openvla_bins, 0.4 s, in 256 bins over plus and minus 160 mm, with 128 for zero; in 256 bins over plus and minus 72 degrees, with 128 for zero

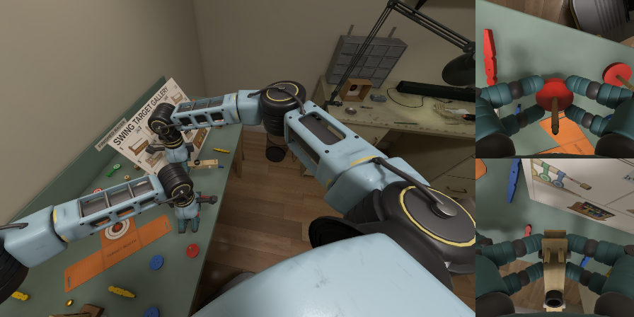R -195 37 626, 0 64 77, -13 -76 64, 14, tips 19 -15 109, 19 15 108, -19 17 108, -19 -17 109. L -150 197 579, 0 64 76, 6 76 -64, 20, tips 19 18 109, 19 -18 108, -19 -19 108, -19 19 108. Base. Head -32 50. Camera 616, 0 -64 -77

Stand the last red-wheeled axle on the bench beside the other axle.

128 128 128 128 128 128 27 128 128 128 128 128 128 128 128 128 128 128 128 128 134 135 128 128 128 12 128 128 128 128 128 128 128 128 128 128 128 128 128 128 128 128 128
